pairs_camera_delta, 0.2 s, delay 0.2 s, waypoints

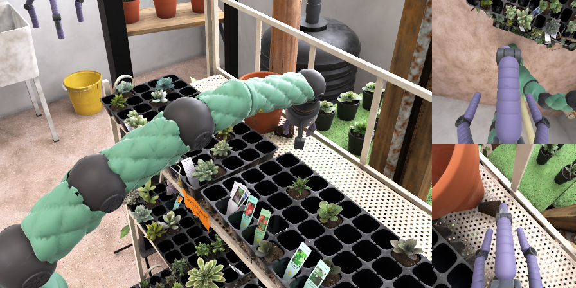R 228 -49 1281, 7 34 94, 91 -41 8, 57. L -356 -262 1050, 2 81 59, 98 10 -17, 102. Camera 1227, -2 -81 -59

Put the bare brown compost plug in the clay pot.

R: position x=-19 y=+4 z=+36 rotation rx=+3.8 ry=-13.2 rz=-11.3 | L: position x=+0 y=+0 z=-1 rotation rx=+0.1 ry=+0.0 rz=-0.1
